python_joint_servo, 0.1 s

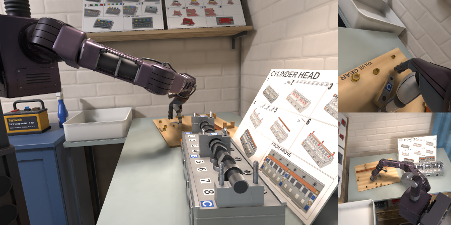R joints 59 39 -63 66 95 -60 -53, 574 -167 48, 0 0 -100, 39 92 0, 81, tips 13 -10 103, 20 88 105, 6 89 105, -8 34 56, -18 33 50. Torso joints 691. Base. Camera -203 -811 294, 74 64 -21, 65 -76 -5
arm.servo_j([1.026, 0.673, -1.107, 1.145, 1.654, -1.055, -0.930])
arm.gripper.move(0.081)
arm.move_thumb(0.013, -0.010, 0.103)
arm.move_index(0.020, 0.088, 0.105)
arm.move_middle(0.006, 0.089, 0.105)
arm.move_ring(-0.008, 0.034, 0.056)
arm.move_little(-0.018, 0.033, 0.050)
torso.move(0.691)
base.move(0.000, 0.000, 0.000)

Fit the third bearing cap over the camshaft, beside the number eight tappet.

arm.servo_j([1.003, 0.657, -1.103, 1.109, 1.654, -1.038, -0.965])
arm.move_thumb(0.013, -0.011, 0.103)
arm.move_index(0.020, 0.089, 0.105)
